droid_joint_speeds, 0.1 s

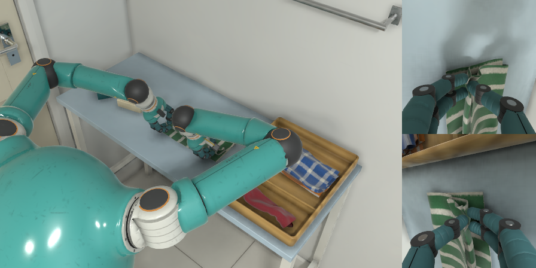R joints 120 62 -87 124 -117 84 105, 533 -132 29, 48 -11 -87, -85 20 -49, 0, tips 0 -10 146, 12 5 147, -12 6 147. L joints 109 54 -72 113 -121 80 73, 573 54 29, 48 -11 -87, 85 -19 49, 0, tips 0 6 146, 12 -9 146, -12 -8 147. Torso joints 315. Base. Camera -309 -545 966, 65 34 -68, 47 -88 1

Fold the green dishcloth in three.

[0.00, 0.00, 0.00, 0.00, 0.00, 0.00, 0.00, 1.00, 0.000, -0.018, 0.009, 0.000, 0.011, 0.002, 0.000, 0.000, 0.000, -0.04, 0.04, 0.02, 0.05, -0.06, -0.07, 0.04, 1.00, 0.000, 0.017, 0.008, 0.000, -0.013, 0.001, 0.000, -0.017, 0.002, 0.000, 0.000, 0.000, 0.00]
